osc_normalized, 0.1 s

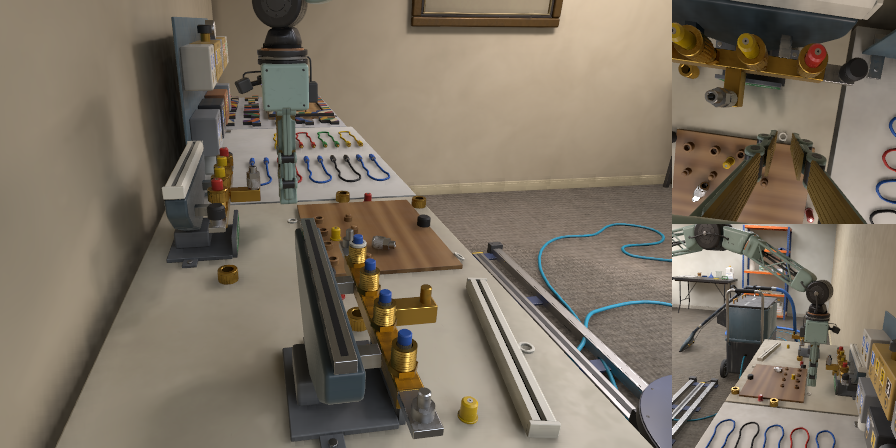R 1069 -248 71, 0 0 -100, 0 -100 0, 28. Base. Camera 1117 659 379, -15 -91 -39, -99 16 1

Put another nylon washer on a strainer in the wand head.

[-0.001, 0.003, -0.063, 0.000, 0.000, 0.000, 0.68, 0.000, 0.000, 0.000]
